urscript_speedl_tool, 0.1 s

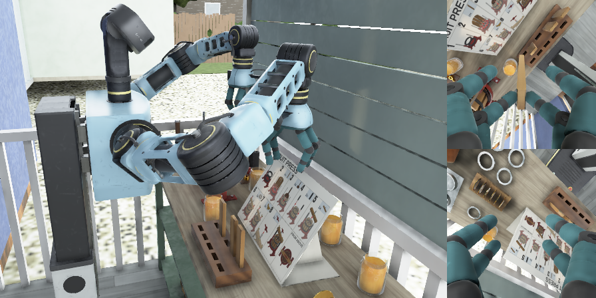R 153 308 787, 0 100 0, -84 0 54, 57, tips 19 -37 131, 19 37 132, -19 36 131, -19 -36 131. L 60 284 1124, 0 100 0, -57 0 -82, 57, tips 19 37 131, 19 -37 131, -19 -12 130, -19 12 130. Base. Camera 742, 1 34 94, 100 -2 0

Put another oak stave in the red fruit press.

speedl(in_tool([0.000, 0.000, 0.000, 0.00, 0.00, 0.00]), a=5) # right
rq_move(125) # right
set_thumb([0.000, 0.000, 0.000]) # right
set_index([0.000, 0.000, 0.000]) # right
set_middle([0.000, 0.000, 0.000]) # right
set_ring([0.000, 0.000, 0.000]) # right
speedl(in_tool([-0.071, -0.258, -0.064, -0.02, 0.02, -0.86]), a=5) # left
rq_move(125) # left
set_thumb([0.000, 0.000, 0.000]) # left
set_index([0.000, 0.000, 0.000]) # left
set_middle([0.000, 0.000, 0.000]) # left
set_ring([0.000, 0.000, 0.000]) # left
set_base([0.000, 0.000, 0.00])
